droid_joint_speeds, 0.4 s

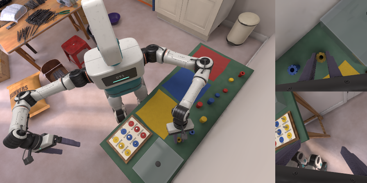R joints 111 85 -87 101 -67 95 -153, 410 -396 910, 19 35 -92, -6 -93 -37, 128. L joints 102 44 -96 98 -96 77 -132, 564 201 818, 34 -4 -94, -13 -99 0, 29. Torso joints 185. Base. Camera 624 16 1702, -45 6 -89, 32 94 -10

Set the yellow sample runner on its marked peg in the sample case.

[0.00, 0.00, 0.00, 0.00, 0.00, 0.00, 0.00, 0.00, 0.23, -0.11, 0.16, -0.12, 0.22, 0.29, -0.05, 0.82, 0.000, 0.000, 0.000, 0.000]
